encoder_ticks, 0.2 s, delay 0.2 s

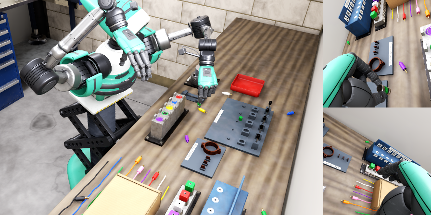R joints 153 58 -80 99 -81 109 -138, 430 -253 1239, 0 0 -100, 100 0 0, 96, tips 15 -12 123, 21 106 124, 4 106 125, -13 107 122, -28 104 102. L joints 134 42 -99 102 108 -60 10, 531 39 1027, 0 0 -100, -63 77 0, 3, tips 15 -34 125, 16 -59 126, 7 -45 63, -10 -42 56, -22 -42 51. Torso joints 152. Base. Camera 1051 -952 1744, -48 67 -57, 78 62 7
3788,2712,1141,3170,1132,3288,482,96,15,-12,123,21,106,124,4,106,125,-13,107,122,-28,104,102,3577,2525,919,3204,3277,1365,2160,3,15,-34,125,16,-59,126,7,-45,63,-10,-42,56,-22,-42,51,152,0,0,2048

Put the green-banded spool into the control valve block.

3787,2712,1141,3171,1132,3286,483,96,15,-12,123,21,106,124,4,106,125,-13,107,122,-28,104,102,3580,2419,975,3217,3327,1367,2154,1,16,-46,120,18,-47,122,7,-45,63,-10,-43,56,-21,-41,52,153,0,0,2048
